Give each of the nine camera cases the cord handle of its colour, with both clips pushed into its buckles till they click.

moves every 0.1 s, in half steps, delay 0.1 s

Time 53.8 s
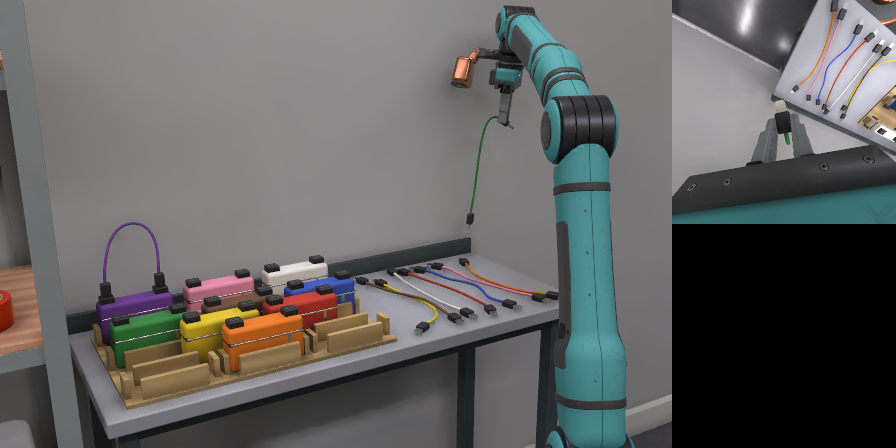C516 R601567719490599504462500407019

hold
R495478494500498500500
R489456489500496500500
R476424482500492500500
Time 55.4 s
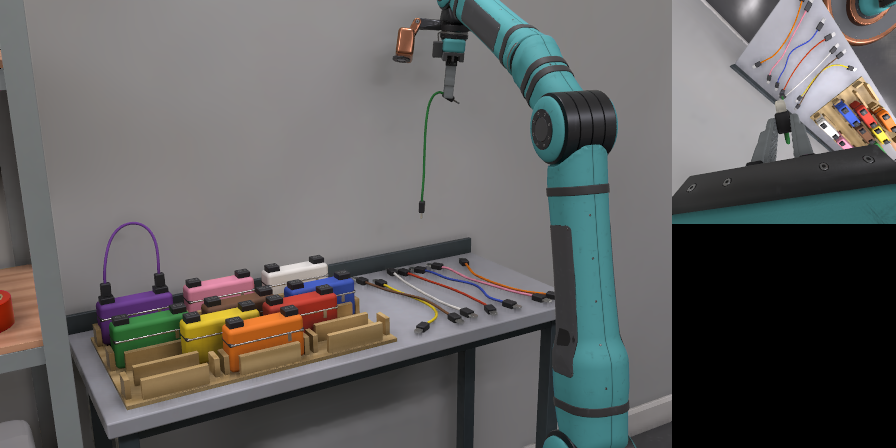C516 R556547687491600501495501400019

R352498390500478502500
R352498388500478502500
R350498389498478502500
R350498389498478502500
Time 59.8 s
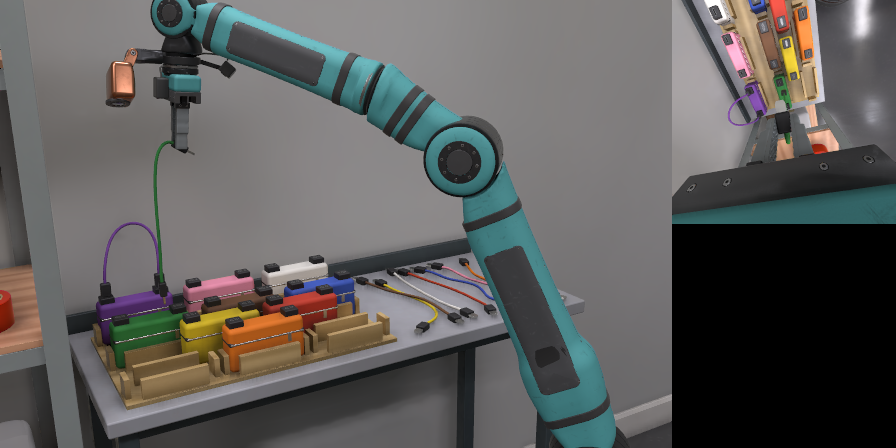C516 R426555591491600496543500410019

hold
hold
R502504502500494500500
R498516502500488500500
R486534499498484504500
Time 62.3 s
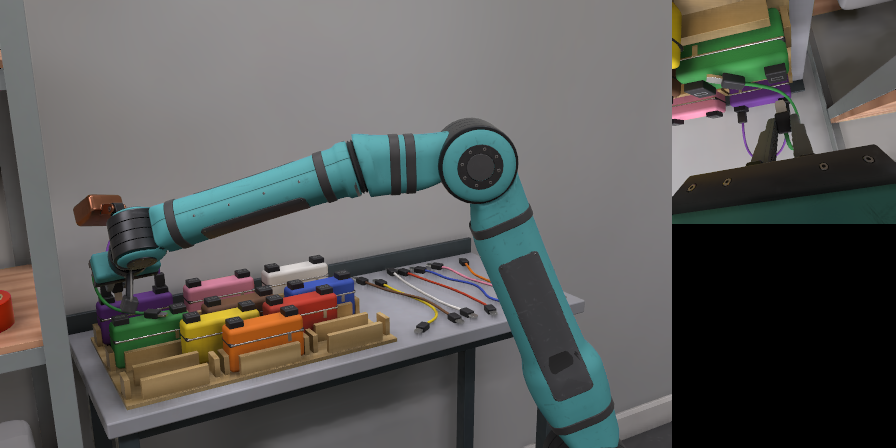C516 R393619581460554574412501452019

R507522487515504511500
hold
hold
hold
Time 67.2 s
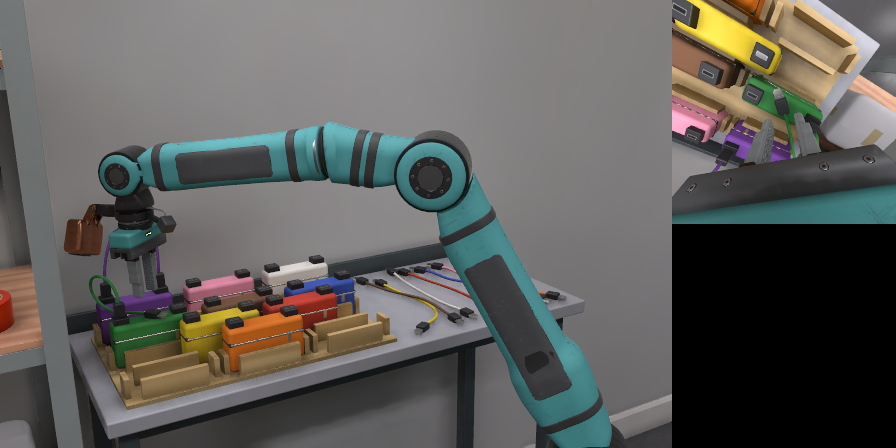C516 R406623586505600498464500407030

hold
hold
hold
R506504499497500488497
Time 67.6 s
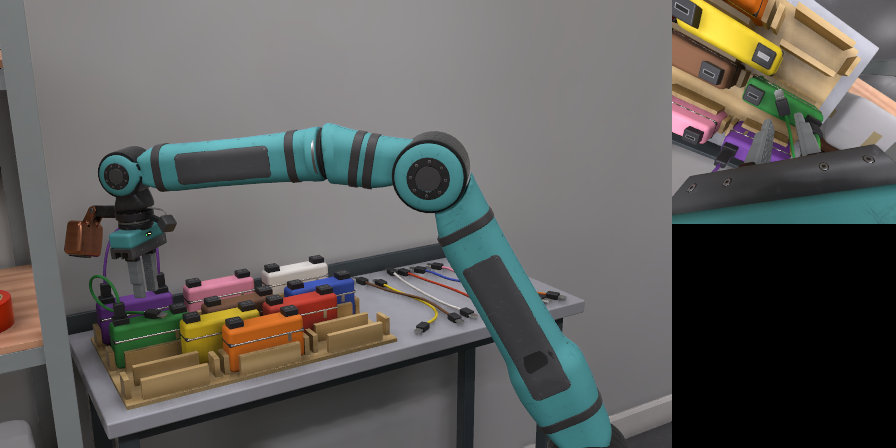C516 R406623586505600497465500406030

R508512499494498477500
R510524499488496461500
R510534497483494451500
R512538497483496449500
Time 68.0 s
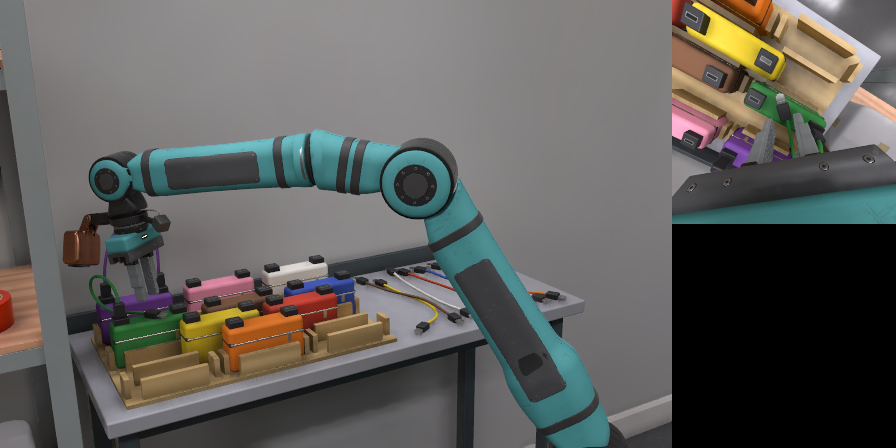C516 R407627586521597493466501406027

R510538497483496455500
R508532497489498467500
R506522499492500479500
R504512500
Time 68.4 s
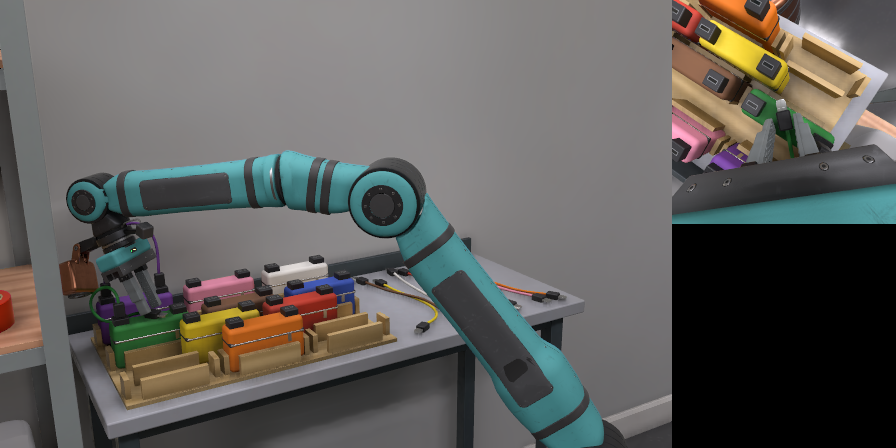C516 R408633585541590487468501405027

R502504500497500494500
hold
hold
hold
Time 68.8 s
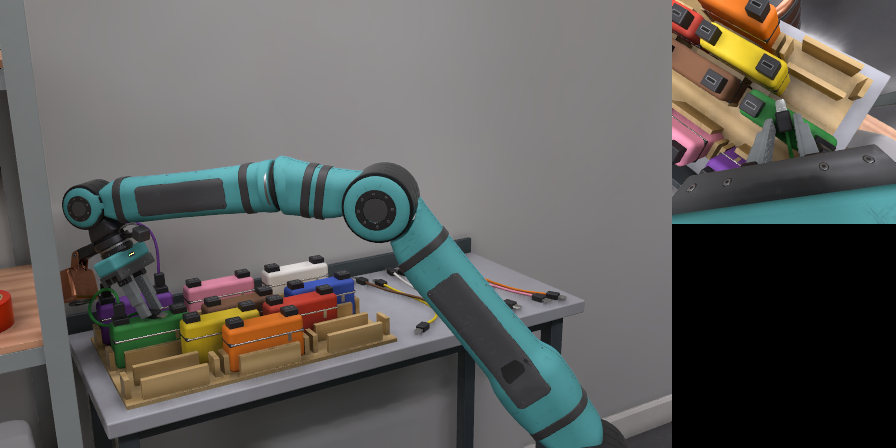C516 R408633585543589486468500405027

hold
R504498500500500500473
hold
hold
hold
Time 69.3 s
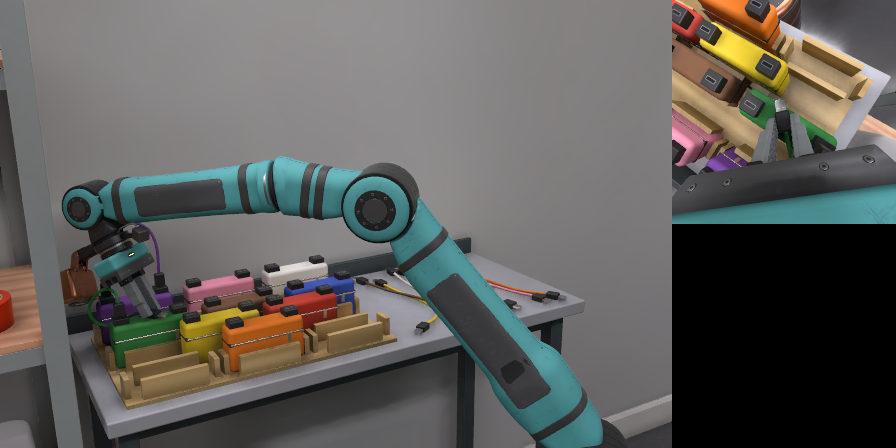C516 R408633585543589485468500405019

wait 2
R502496500
R502490502504502504500
R504482502509504505500
R508470503520508514500
R510460503532512523500
R515448507550520537500
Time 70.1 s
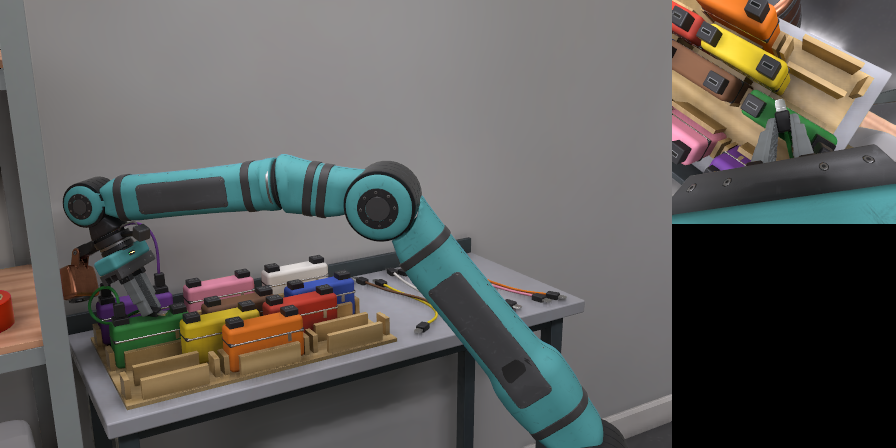C516 R408631586540591490465505406019

R517442510565526548500
R524444514579532562500
R526450515586536576500
R530458517587538588500
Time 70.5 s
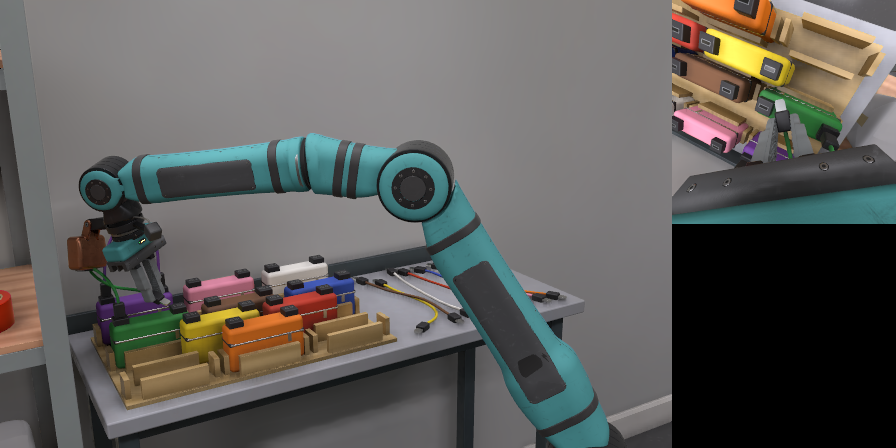C516 R411624587517597518448524418019

R530466517584536594500
R530480517574530597500
R529492513566524594500
R527502509553518583500
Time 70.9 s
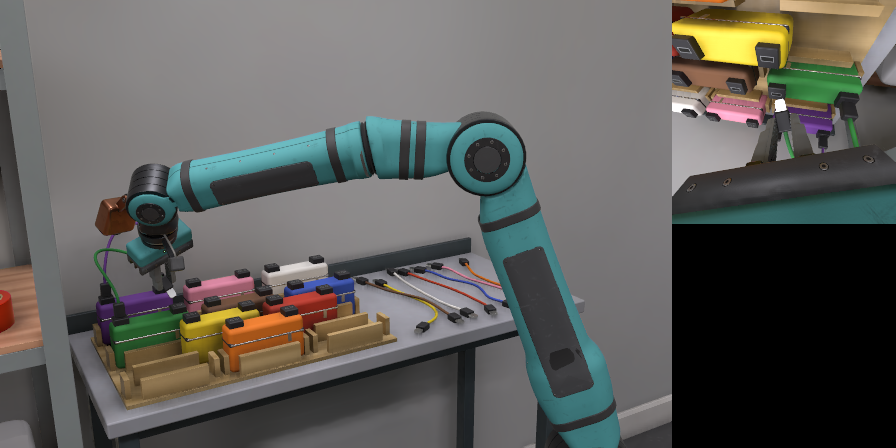C516 R415619591481578559421524443019

R523508506543514570500
R517512504530510553500
R512514503520506536500
R508510501510502521500
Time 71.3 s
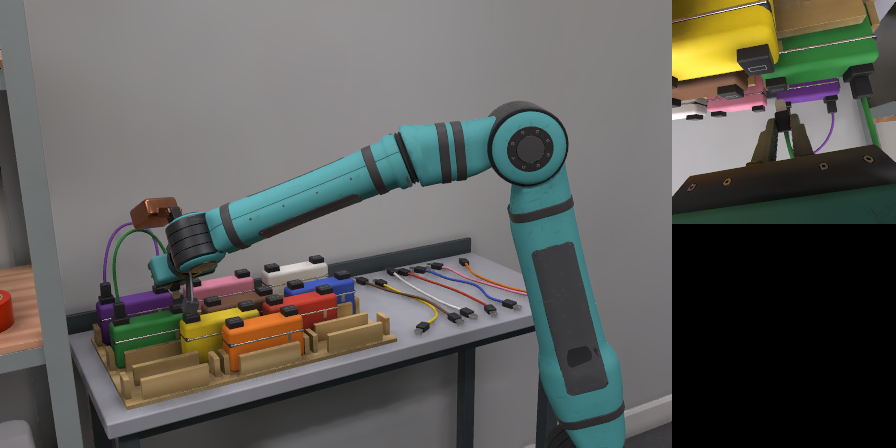C516 R418621592462552577412504453019

hold
R504500502502500504500
hold
hold
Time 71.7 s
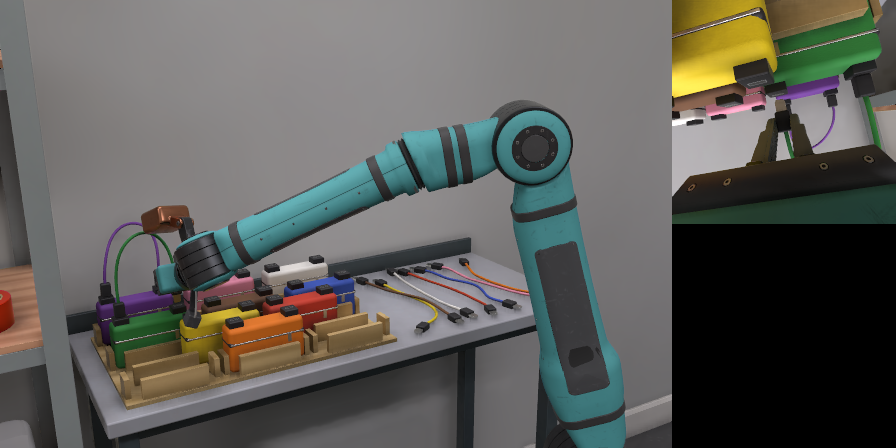C516 R419622592459546579411500454019

hold
R502502502
R500508502
R500516502
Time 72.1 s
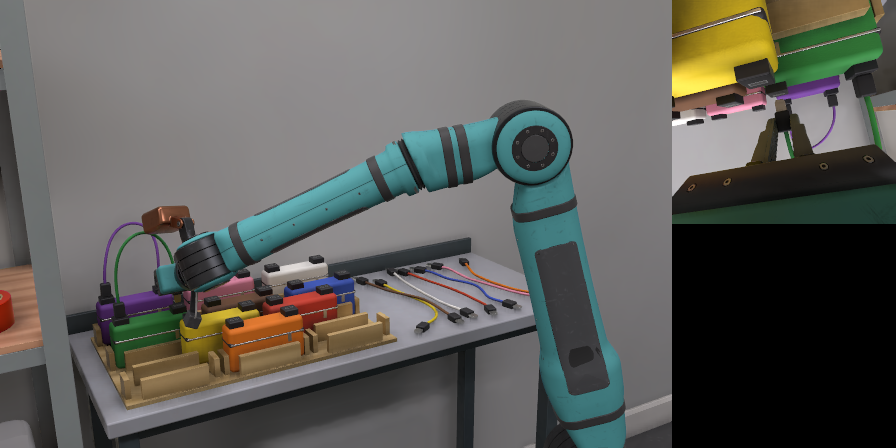C516 R419623592459546579411500454019

R502520502
R502520500
R504520500
R502524500500502500500
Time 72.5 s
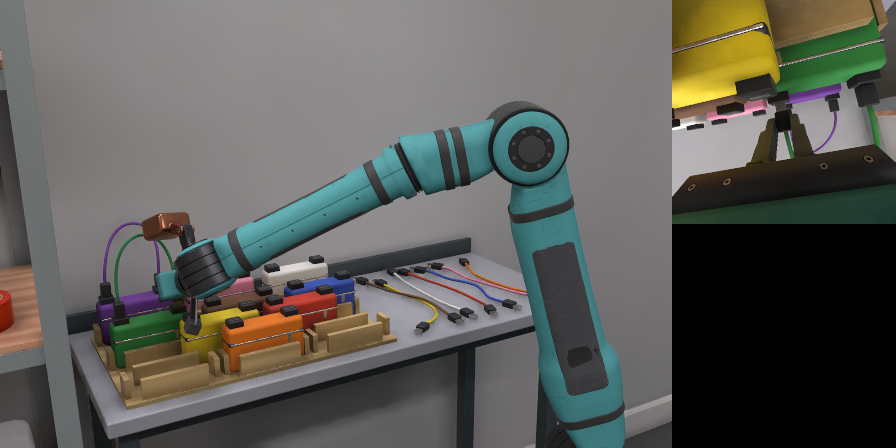C516 R418626592459546579411500454019

R502528500
R502524500
hold
R502508502
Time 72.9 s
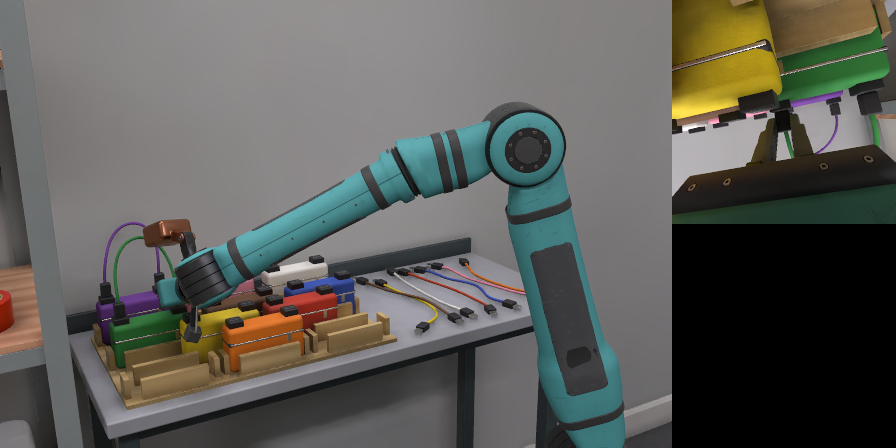C516 R419628592459545580411500455019

R502500502
R502498502
hold
hold
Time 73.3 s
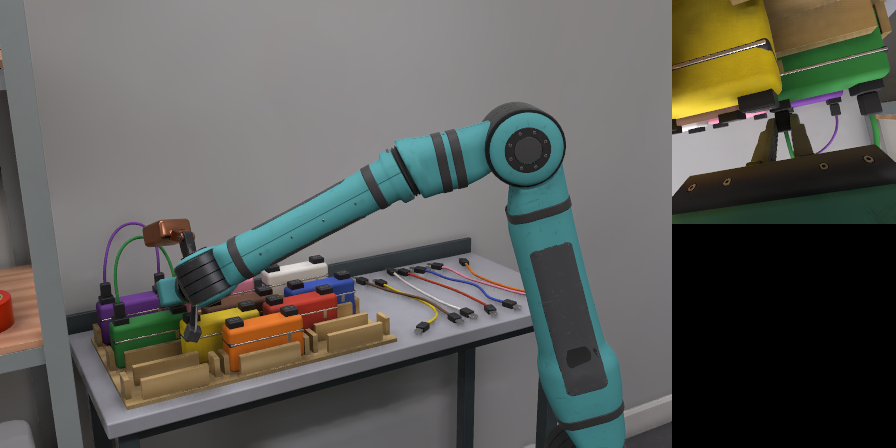C516 R418628592460546579411500455019

hold
hold
hold
R502498500500500500511
hold
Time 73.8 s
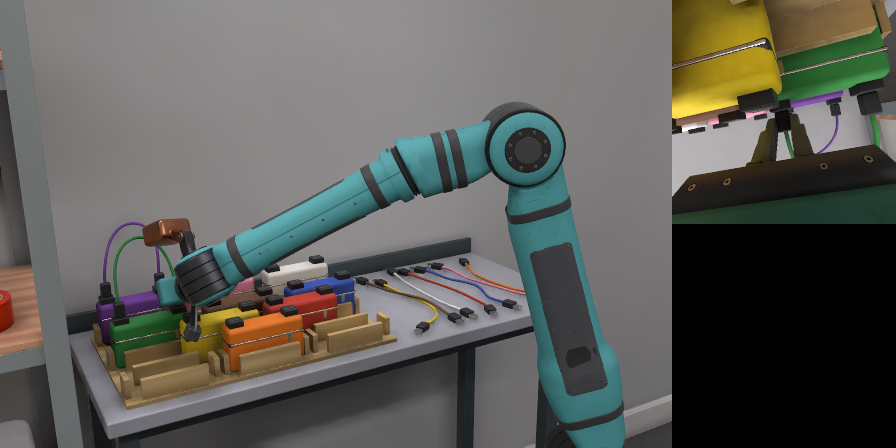C516 R419628592460546579411500455027

hold
hold
R506494497
R507490491
R514480482498500500500
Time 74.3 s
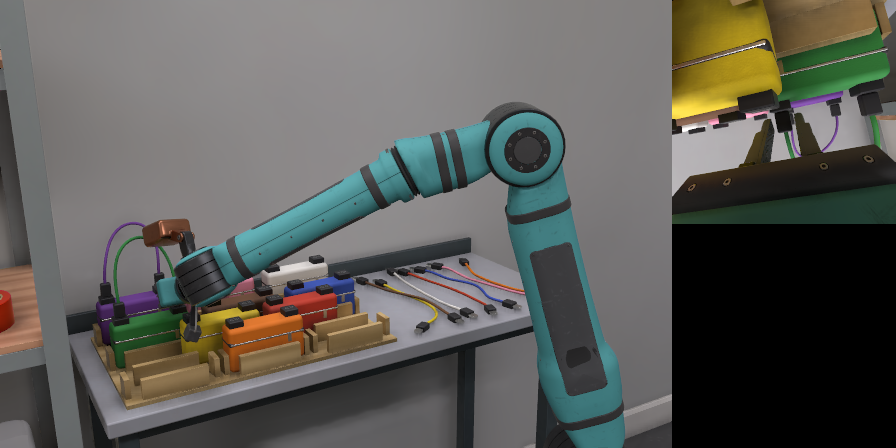C516 R419628592460546579411500455030

R522466476496500498500
R538454474491500495500
R558448476485500489500
R581448488476498486500
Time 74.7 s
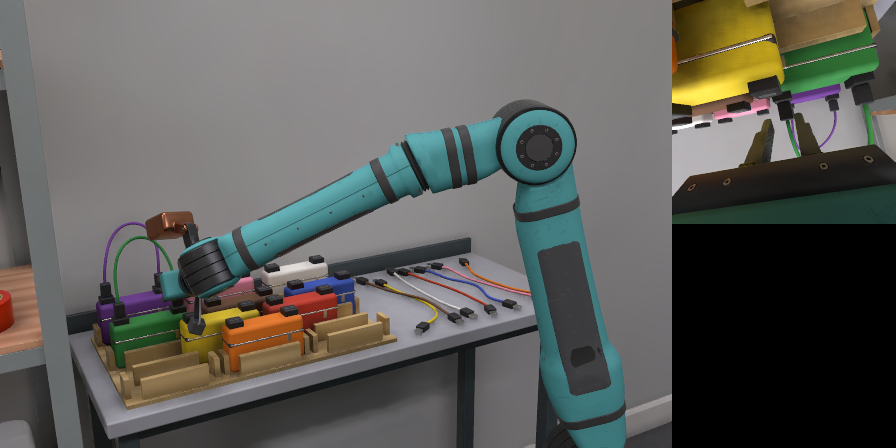C516 R423623588461550578411501455030

R603452504468498481500
R625464523462498478500
R641478542457498474500
R654492553455498470500
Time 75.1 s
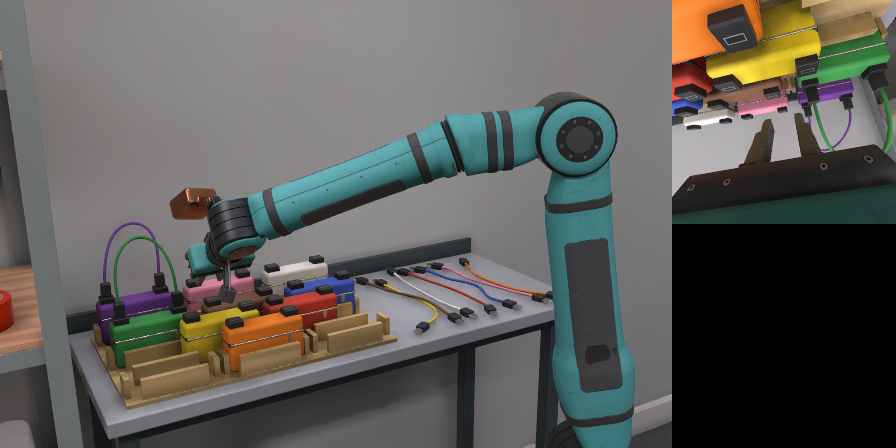C516 R441617591467567567411502454030

R661498560453498471500
R663502560453500471500
R661502562453500471500
R661506560453498471500
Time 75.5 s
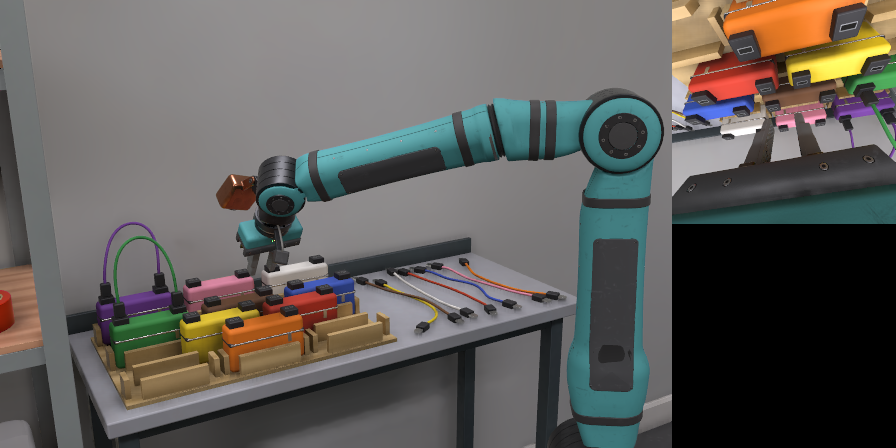C516 R465617600479586547412504452030

R661510562453498471500
R661516562453498473500
R661522562455498474500
R661526562455498474500
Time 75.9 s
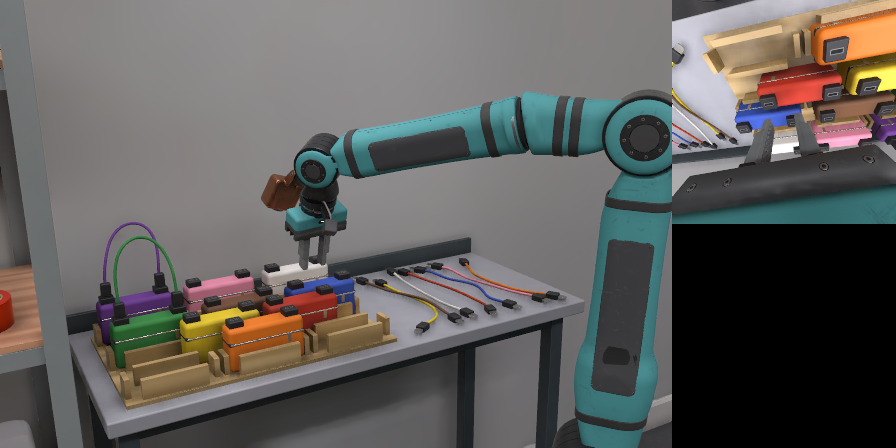C516 R490620610492597523414505450030

R661528560457498474500
R661530562457498474500
R661530562457498474500
R659532560457498476500
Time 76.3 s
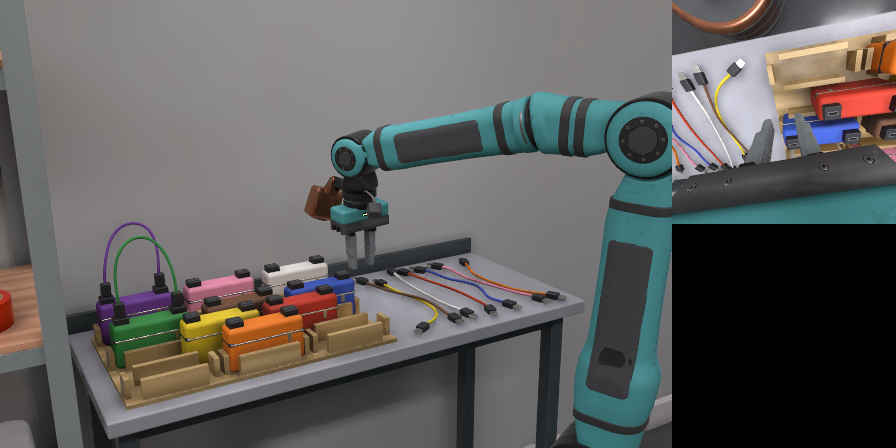C516 R514624620504600500415503447030

R655536559459498476500
R649542557462496478500
R638548554466496477500
R628554549470498481500
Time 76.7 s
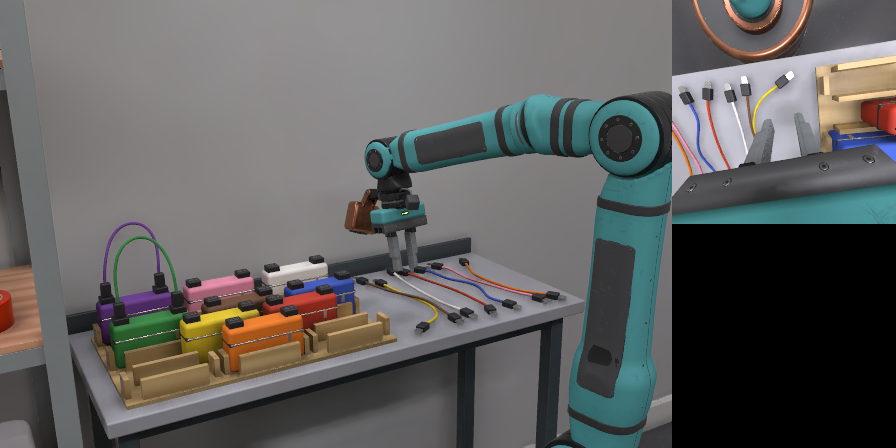C516 R537630629515597479416501445030

R617560544472498483500
R604560538476498486500
R588558533481498488500
R571550527487500489500
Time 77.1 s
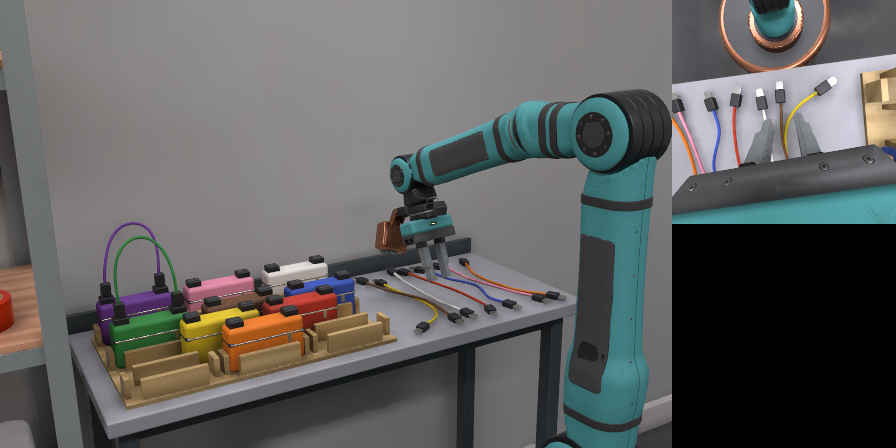C516 R554640636521592466417499444030

R554540521491500491500
R537528512
R521514506498498496500
hold
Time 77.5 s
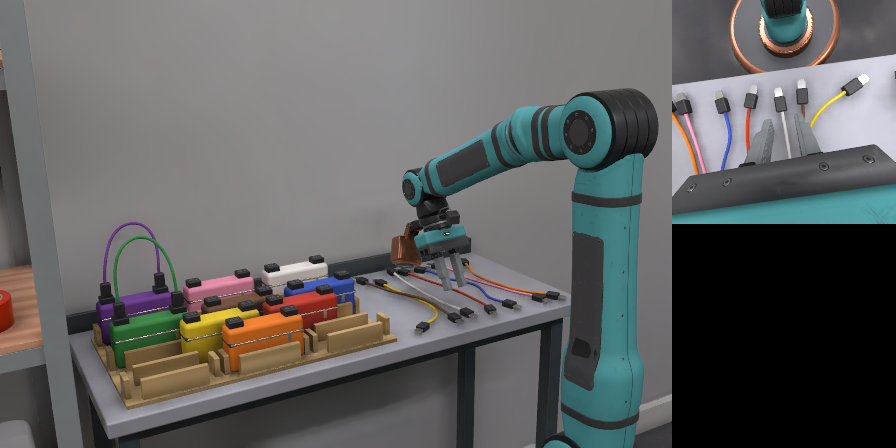C516 R561645638525589462417499445030

hold
hold
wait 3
R498498498
hold
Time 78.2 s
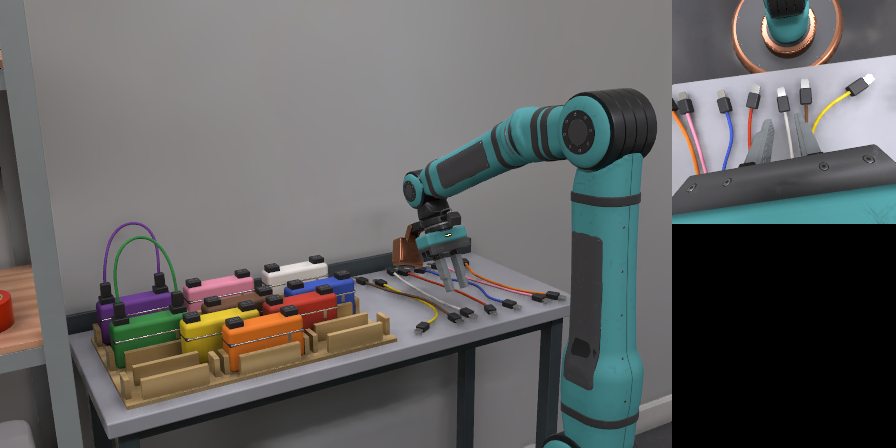C516 R561645638525589462417500444030

hold
hold
hold
R509512485500502500500
R517526474500504500500
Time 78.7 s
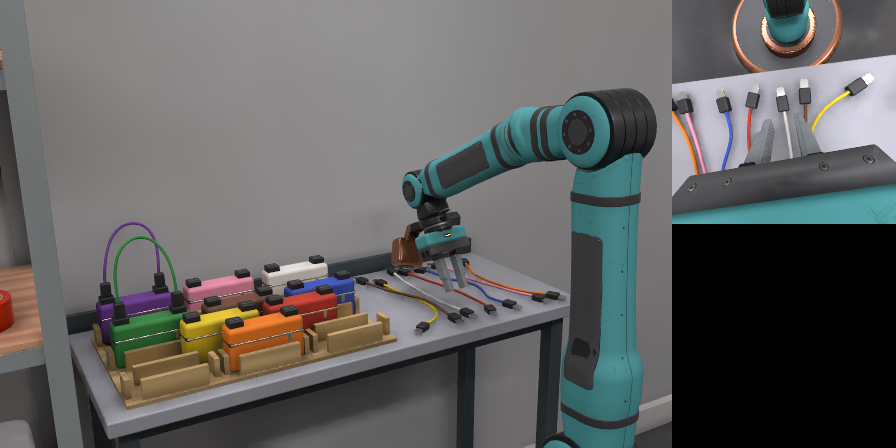C516 R561646638525589462417500444030

R524544461500506500500
R526556459
R519552468502504500500
R512542481
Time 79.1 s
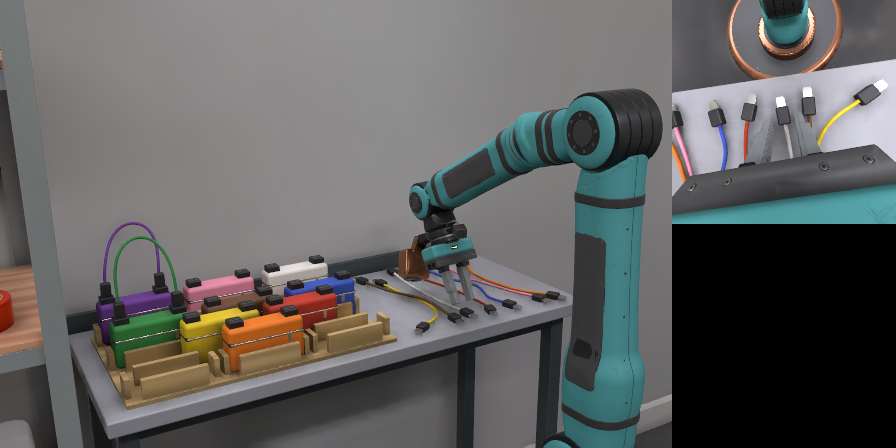C516 R565653633524589461416500446030

hold
R504512496
hold
hold
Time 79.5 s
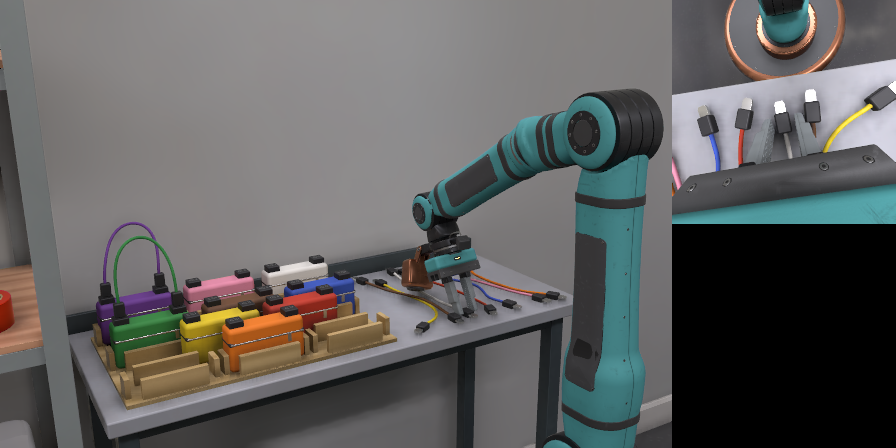C516 R565657632524589462415500447030

hold
hold
R500498498500500500470
hold
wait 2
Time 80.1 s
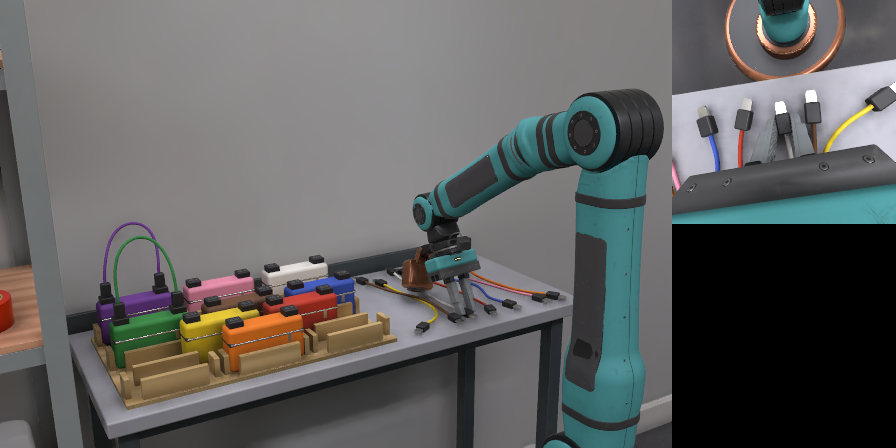C516 R565657632524589462415500447019

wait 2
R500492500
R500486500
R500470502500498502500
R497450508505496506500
